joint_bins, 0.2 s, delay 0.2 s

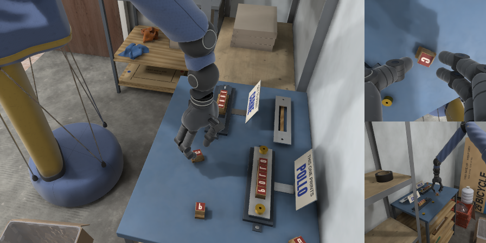R joints 0 123 -51 110 -34 18 -84, 359 -835 65, -1 1 -100, -99 -11 1, 40, tips 0 -32 176, 15 30 178, -15 30 178. Torso joints 682. Base. Camera 34 -1345 761, 33 63 -70, 88 -47 -1

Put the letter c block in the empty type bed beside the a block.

128 128 128 128 128 128 128 66 128 128 128 128 128 128 128 128 128 128 128 128 128
